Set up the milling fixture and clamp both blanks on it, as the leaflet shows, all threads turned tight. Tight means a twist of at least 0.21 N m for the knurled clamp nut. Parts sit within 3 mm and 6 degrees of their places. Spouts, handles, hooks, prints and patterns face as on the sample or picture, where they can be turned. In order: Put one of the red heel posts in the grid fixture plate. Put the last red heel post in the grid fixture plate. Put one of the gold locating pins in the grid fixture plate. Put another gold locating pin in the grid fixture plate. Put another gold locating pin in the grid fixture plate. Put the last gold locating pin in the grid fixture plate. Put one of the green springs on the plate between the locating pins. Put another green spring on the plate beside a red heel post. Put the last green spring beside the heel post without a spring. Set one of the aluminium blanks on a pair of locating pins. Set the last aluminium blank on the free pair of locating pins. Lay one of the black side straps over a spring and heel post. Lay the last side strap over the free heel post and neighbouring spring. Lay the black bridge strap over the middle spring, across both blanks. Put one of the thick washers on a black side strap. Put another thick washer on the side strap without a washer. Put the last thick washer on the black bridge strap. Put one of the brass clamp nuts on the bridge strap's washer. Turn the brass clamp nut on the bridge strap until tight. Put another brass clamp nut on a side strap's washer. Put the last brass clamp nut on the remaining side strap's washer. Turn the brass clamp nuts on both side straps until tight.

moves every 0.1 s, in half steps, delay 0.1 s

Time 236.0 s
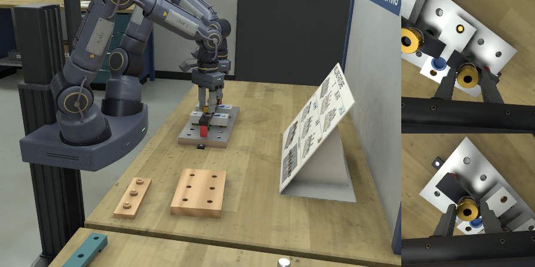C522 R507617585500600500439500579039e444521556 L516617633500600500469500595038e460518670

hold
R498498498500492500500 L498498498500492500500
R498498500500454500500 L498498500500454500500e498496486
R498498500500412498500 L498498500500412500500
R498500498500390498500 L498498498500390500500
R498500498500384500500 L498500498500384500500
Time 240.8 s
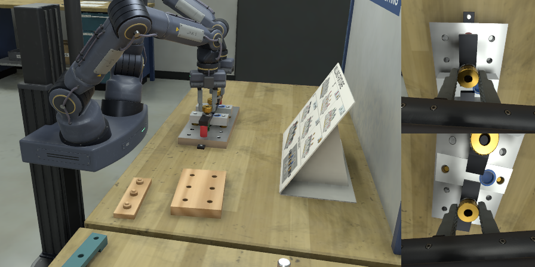C522 R507617585500600501599500488032e454534531 L516617633500600500589500455032e452515646

R496500499498616502500e492482522 L498500500500616500500e513498536
R496500501500614502500 L498500500500614500500
R498500500500614500500 L498500500500614500500
R498500502500616500500 L498500500500616500500
R498500502500616500500 L498500500500616502500
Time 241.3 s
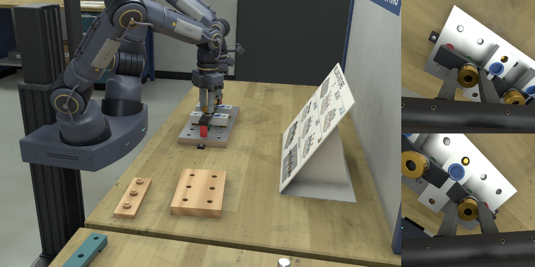C522 R507617585500600500541500409031e451529538 L517617633500600500506500400032e455515656

R498500500500616500500 L498500500500614502500
R498500500500616500500e489488520 L498500500500616500500
R498498500500616500500 L498500500500616500500
R498498500500612500500 L498500500500612500500
R498498500500614500500 L498500500500614500500
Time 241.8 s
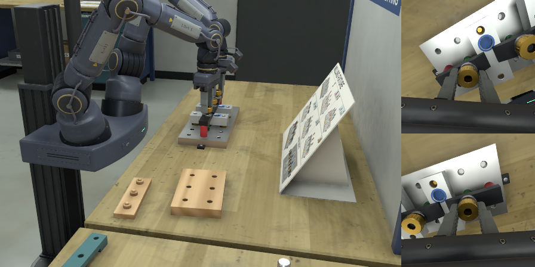C522 R507617585500600500442500419031e448525544 L516617633500600500417500444032e457516663

R498498500500614500500 L498500500500614500500e508502513
R498500498500616500500 L498500500500616500500
R498500498500614500500 L498500500500614500500
R498500498500616500500e492492524 L498500500500616500500
R496500499500614500500 L498500500500614502500
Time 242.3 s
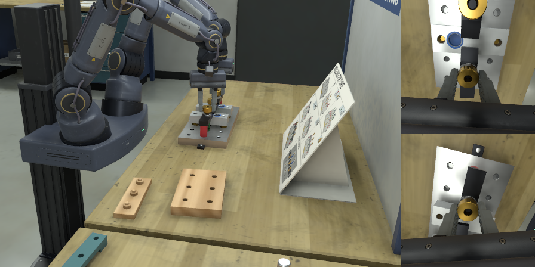C522 R507617585500600500400500508031e446522551 L516617633500600500409500542032e459517667

R496500499500614500500 L498500500500614502500
R496498499498602500510 L498500500500602500510
R496498499498568500508 L498500500500568500507
R496498499500530500500 L498500500500530500500
R496498499500508500500 L498500500500508500500
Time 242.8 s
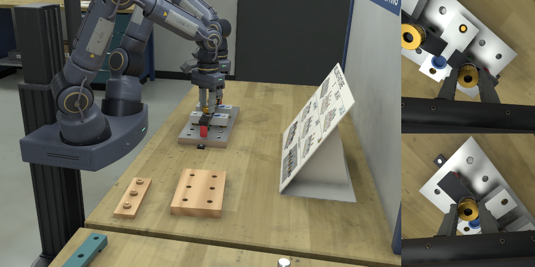C522 R507618585500600500437500578031e444521557 L516617633500600500468500595033e461518670

hold
hold
R498500500
hold
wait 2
R498498500500454500500 L498498498500454498500
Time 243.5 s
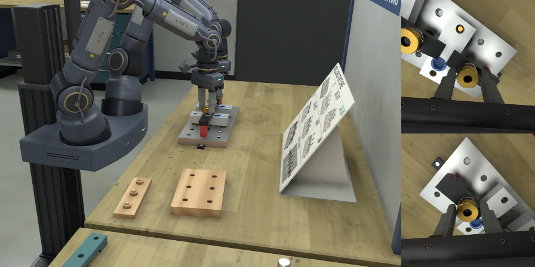C522 R506618585500600500439500579039e444521557 L516617633500600500469500595039e461518670

R498498498500408500500 L498498498500408498500
R500498498500386500500 L498498498500386500500e492494477
R498500498500384500500 L498500500500384500500
R498500500500384500500 L498500500502384500500
R498498500500388500500 L498500500500386500500
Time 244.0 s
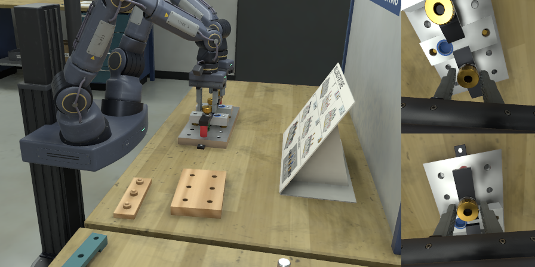C522 R507618585500600500400500507039e446523551 L517617633500600500409500541039e459517666

R498498500500388500500 L498498500500386500500
R498500500500386500500 L498498500500386500500
R498500500500386500500 L498498500500388500500
R498500498500384500500 L498498500500386500500
R498498498500384500500 L498498498500384500500e490496469
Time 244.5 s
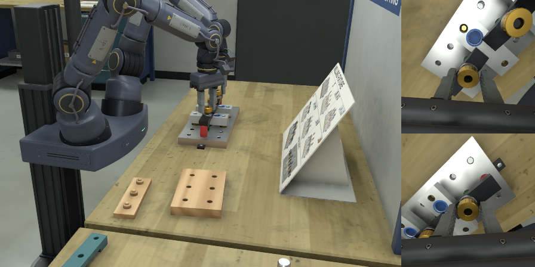C522 R507618585500600500443500418039e448525544 L516617633500600500418500443039e457516662

R498498500500386500500 L498498498500386500500
R498498500500386500500e515520471 L498500498502386500500
R498500500500386500500 L498500500502384500500
R498500498500386500500 L498498500500384498500
R498498500500384500500 L498498500500386498500
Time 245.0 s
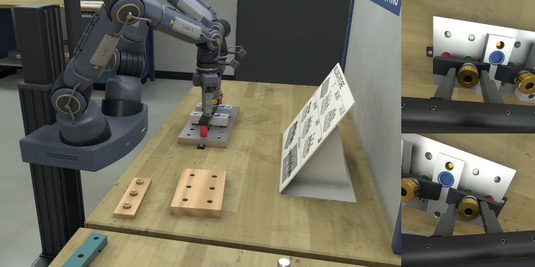C522 R507618585500600500540500409039e451530537 L516618633500600501507501400039e454515654

R498500500500384500500 L498498500500386500500
R498500500500386500500 L498500500500386500500e491502453
R498500500500386500500 L498498500500384498500
R498498500500386500500e518526474 L498498500500386498500
R498498500500386500500 L498500500500388500500
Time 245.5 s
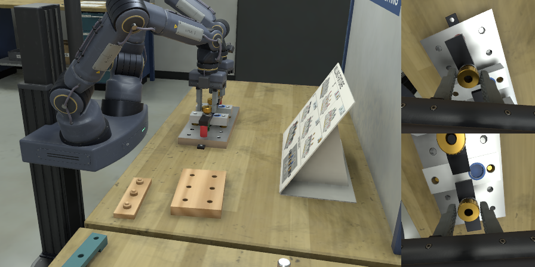C522 R507618585500600500599500488039e455535531 L516617633500600500589500455039e451516643

R498498500500384498500 L498500500500384500500
R498500500500386498500 L498498500500384500500
R498500500500386500500 L498498500500388500500
R498500500500386500500e518532478 L498498500500388500500
R498498500500386500500 L498500500500386498500
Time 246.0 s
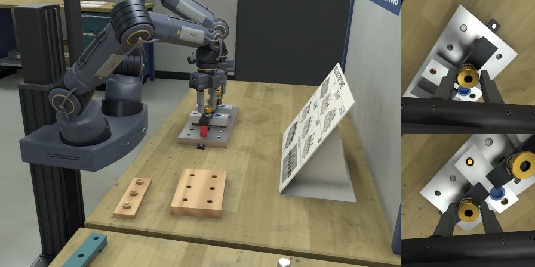C522 R507618585500600500560500580039e459542525 L516617633500600500584500554039e449520628

R498498500500388500500 L498500500502388498500
R498498500500396500481 L498498500500398500481
R498500500500434500500 L498498500500434500500
R498500502500470500500 L498500500500470500500
hold
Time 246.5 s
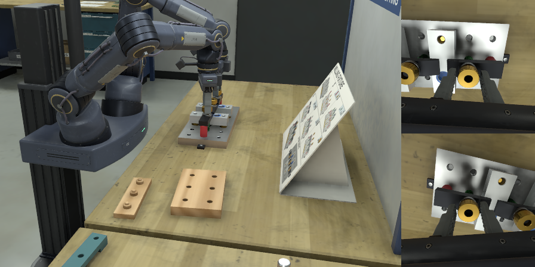C522 R507617585500600500484500599039e461547522 L516617633500600500519500598031e447525616

L498500500
hold
hold
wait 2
R498500500500544500500e496494503 L498500500500544500500
R498500500500588500500 L498500500500588500500
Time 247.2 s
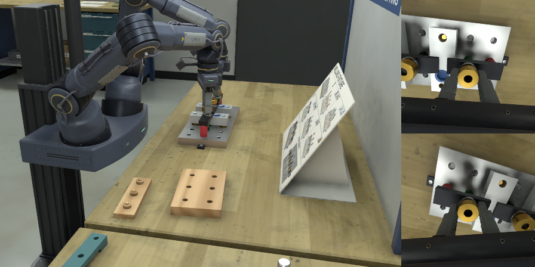C522 R507617585500600500494500600033e461546523 L516617633500600500528500596030e447524618

R498500500500606500500 L498500500500606500500
R498500500500606500500 L498500500500606500500
R498500500500606500500e489478516 L498500500500608502500
R498500500500608500500 L498500500500608502500
R498500500500610500500 L498500500500608502500
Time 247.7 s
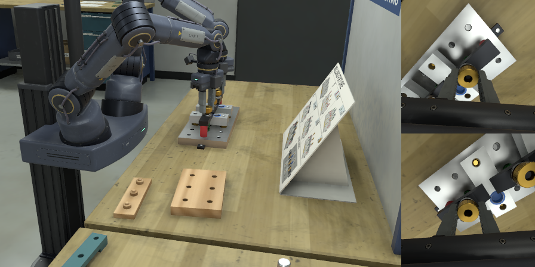C522 R507618585500600500579500561033e458539527 L516617633500600501595499530030e449518633

R498500498500606500500 L498500500500606502500e513490548
R498500498500608500500 L498500500500608502500
R498500498498608500500 L498500500500608502500
R496500499498608500500e491482520 L498500500500608502500
R496500499500606500500 L498500500500606502500
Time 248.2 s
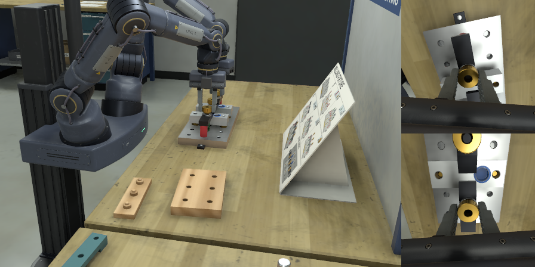C522 R507618585500600500595500469033e454533533 L516617633501600500578500438030e452515647

R496500499500608500500 L498500500500606502500
R496500499500610500500 L498500500500608502500
R496500499500608502500 L498500500500608502500
R496500499500608502500 L498500500500608502500e512504522
R494500499500608502500 L498500500500608502500
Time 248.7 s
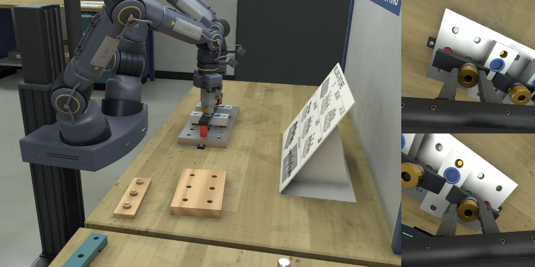C522 R507618585500600500528500404033e451528539 L517617633500600500493500400030e455515656

R494500501500608502500 L498500500500608502500
R494500501500606502500e493490519 L498500500500606500500
R494500501500608502500 L498500500500608500500
R494500501500610502500 L498500500500610500500
R494500501500606502500 L498500500500608500500
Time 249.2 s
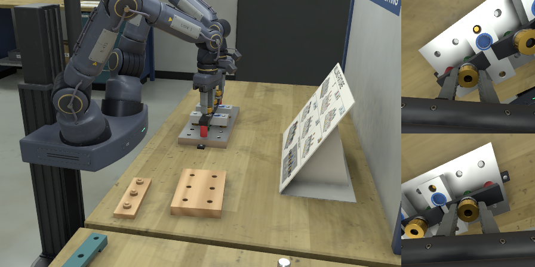C522 R507618585500600500435500424033e448525545 L516617633500600500413500450030e457516663

R494498501500608500500 L498500500500608500500
R496498503500608500500 L498500500500608500500
R496498503500608500500 L498500500500608500500
R496498503500608500500 L498500500500608500500e509504506
R496498503500608500500 L498500500500610500500
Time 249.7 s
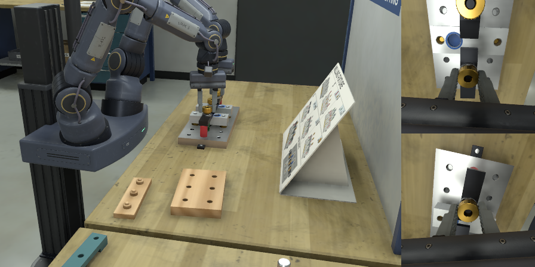C522 R507618584500600500401500511033e445522552 L516618633500600500410500544030e459517667

R496498503500606500500e496494521 L498500500500608500500
R496498503500606500500 L498500500500606500500
R496500503500598500510 L498500500500596500510
R498498502500562500506e491496530 L498500500502562500508
R498498502500528500500 L498500500502530500500
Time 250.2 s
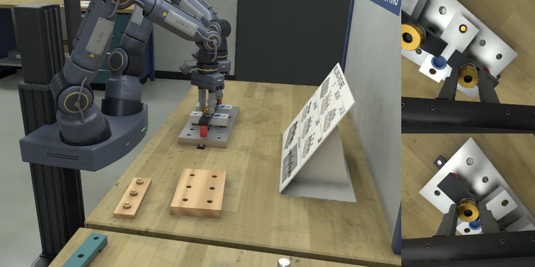C522 R507618585500600500442500581033e443521559 L516618633500600500473500596030e460518670

R498498502500508500500
hold
L498500498500500500500
R498500498
hold
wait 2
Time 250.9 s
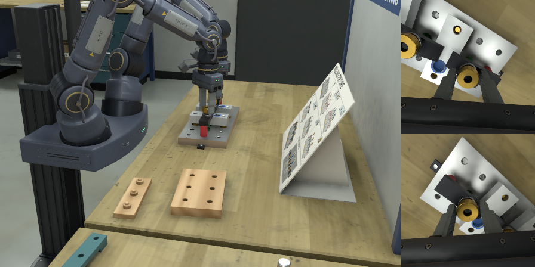C522 R507618585500600500445500583039e443521560 L516618633500600500476500597038e461518670

R498498500500456500500 L498498500500456500500
R498498500500412500500 L498498500500412500500
R498498498502394500500 L498498498500394500500
R498500498502394500500 L498498498500394500500
R498500498500394500500 L498498500500394500500
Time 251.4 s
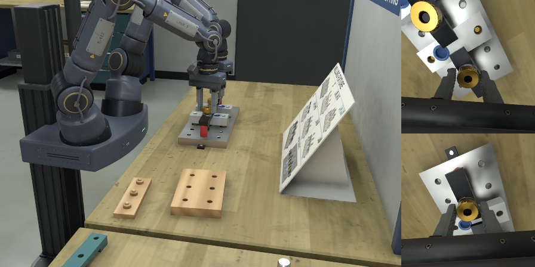C522 R507618585500600500404500528039e445522554 L516618633500600500420500560038e460518668

R498498500500392500500 L498500500500392500500e494494477
R498498500500392500500 L498500500502392500500
R498498498500390500500 L498498498502390500500
R498500498500392500500 L498498500500390498500
R498500500500392500500 L498498500500390498500
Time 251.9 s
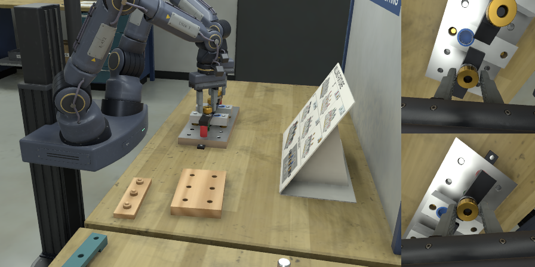C522 R506618585500600500423500437039e447524548 L516618633500600500406500467038e458516663

R498500500500392500500 L498498500500392500500
R498498500500390500500 L498498500500392500500
R498498500500390500500 L498500500500392500500
R498498500500392500500 L498500500500392500500e492498467
R498500500500392500500 L498498498500390500500
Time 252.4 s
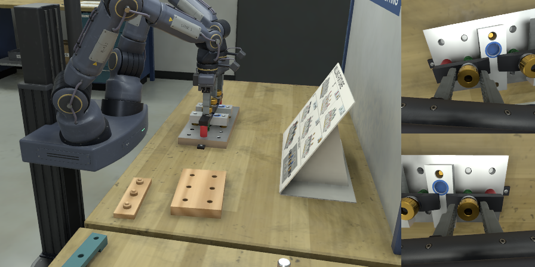C522 R506618585500600500509500400039e450527542 L516618633500600500474500403038e456516657

R498500498500392500500 L498498498500390498500
R498500498500390500500e515520471 L498498500500390500500
R498498500500392500500 L498498500500394500500
R500498500500394500500 L498500500500394500500
R498498500500392500500 L498500500500392498500
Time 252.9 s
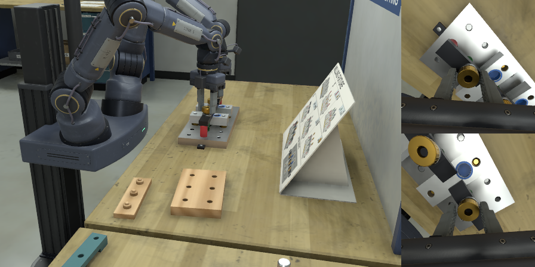C522 R507618585500600500588500452039e453531535 L516618633500600500566500425038e453515649

R498500500500392500500 L498498500500392500500
R498500500500392500500 L498498498500394500500e490506445
R498500500500392500500 L498498500500394500500
R498498500500392500500e516526475 L498500500500392500500
R498498500500392500500 L498500500500392500500
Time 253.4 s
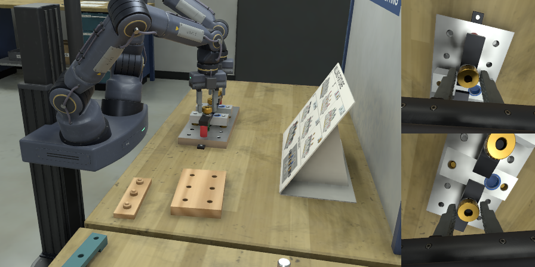C522 R506618585500600500589500546039e456536530 L516618633500600500599500512038e450517636

R498500500500390500500 L498498500502390500500
R498500500500392500500 L498498500502392498500
R498500500500392500500 L498498500500392498500
R498498500502396500500 L498500500500396500500
R498498500500402500481e515528481 L498500500500404500481
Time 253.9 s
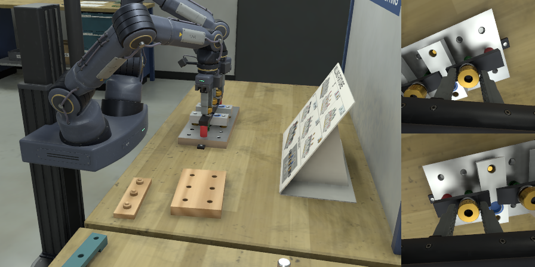C522 R507618585500600500513500599039e459543525 L516618633500600500546500589038e448523620

R498498500500436500500 L498500500500436500500
R498500502500472500500 L498498500500472500500
L498498502500492500500
R498498502500498500500
hold
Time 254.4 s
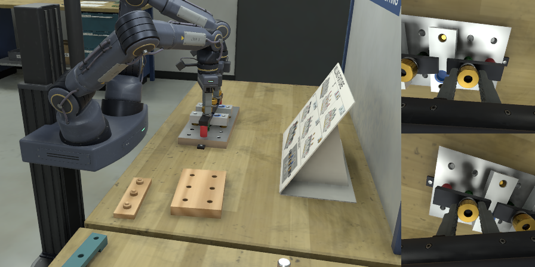C522 R507618585500600500483500599031e461545523 L516618633500600500517500599032e448525615

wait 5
R498498502
hold
hold
R498498502500544498500 L498498500500544500500
R498498502500586498500 L498498500500588500500
R498498502500606500500 L498498500500606500500
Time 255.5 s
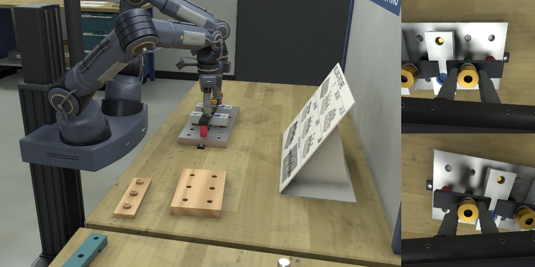C522 R507618585500600500512500599031e460543524 L516618633500600501545499589032e448523620

R498498502500608500500 L498500500500608500500
R498498502500608500500e489480518 L498500500498610500500
R498498502500608500500 L498500500498610500500
R498498502500608500500 L498500500500608502500
R498498502500610500500 L498500500500608502500
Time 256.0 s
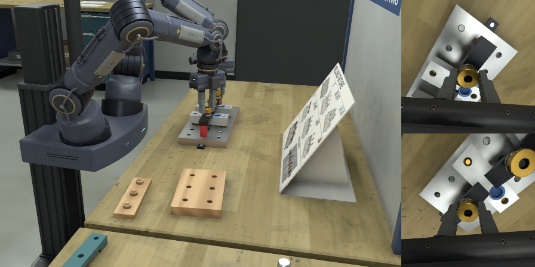C522 R507618585500600500589500546031e456536530 L516618633500600501599499512032e450517636

R498498500500610500500 L498500500498610502500
R498498500500608500500 L498500500498608502500
R498498500500606500500 L498500500498606502500
R496498501500608500500e491486520 L498500500500608500500
R496498501500610500500 L498500500500610500500
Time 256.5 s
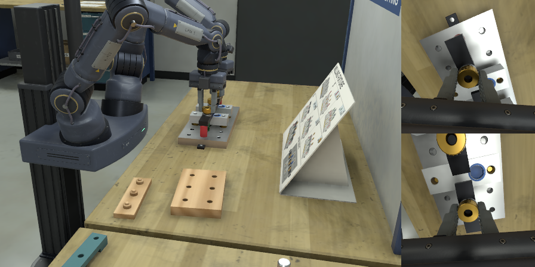C522 R507618585500600500587500451031e453531536 L516618633500600500565500424032e453515649

R496498501500608500500 L498500500500606500500
R496498501500608500500 L498500500500606502500e512502524
R496498501500606500500 L498500500500608502500
R496498503500608500500 L498500500500610500500
R496498503500610500500 L498500500500608500500
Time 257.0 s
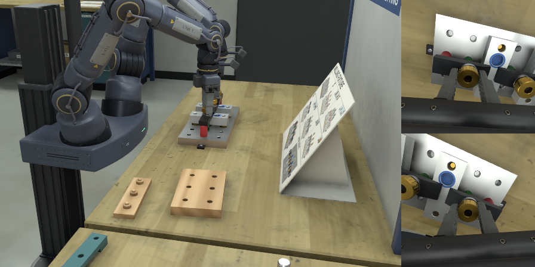C522 R507618585500600500509500400031e450527542 L516618633500600500474500404032e456516658

R496498503500610500500 L498500500500608500500
R494498503500610500500 L498500500500610500500
R494498503500608500500 L498500500500608500500
R496498503500608500500e493492519 L498500500500608500500
R496498503500608500500 L498500500500610500500
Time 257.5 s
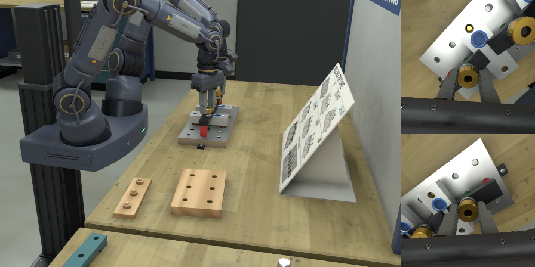C522 R507618584500600500422500438031e447524548 L516618633500600500405500468032e458517664

R497498505502606500500 L498500500500608502500
R497498505502608500500 L498500500500608502500e508504509
R497498505500610500500 L498500500500608500500
R497498505500608500500 L498500500500608500500
R497498505500606500500 L498500500500608500500
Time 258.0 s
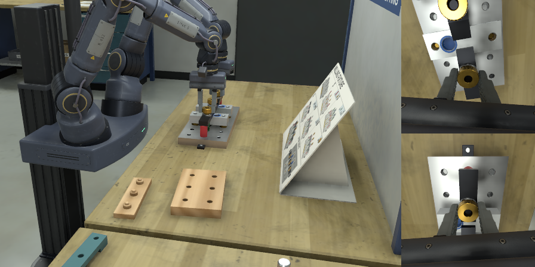C522 R507618584500600500404500530031e445522555 L516618633500600500420500560032e460518668

R497498505502604500500 L498500500500606500500
R499498504500596500510 L498500500500596502510
R499498504500566500508e493494530 L498500500500564502506
R499498504500528500500 L498500500500528500500
hold
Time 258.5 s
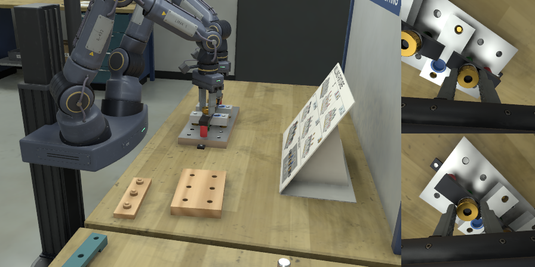C522 R507618585500600500444500583040e443520562 L516618633500600500475500597032e461518671

hold
R498498498 L498498500500500500500
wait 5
R498500498
hold
hold
hold
R498498498502460498500 L498498498500458500500
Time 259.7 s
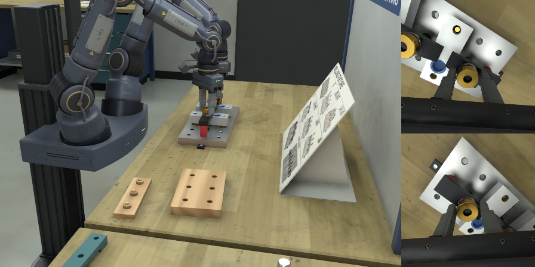C522 R507618585500600500444500583039e443520562 L516618633500600500476500597038e461518671

R498498498502418498500 L498498498500418500500
R498500498500398500500 L498498498500398500500
R498500500498396500500 L498500498500396500500
R498498500500396500500 L498500500502396500500e492496477
R498498498500396500500 L498498500502396500500
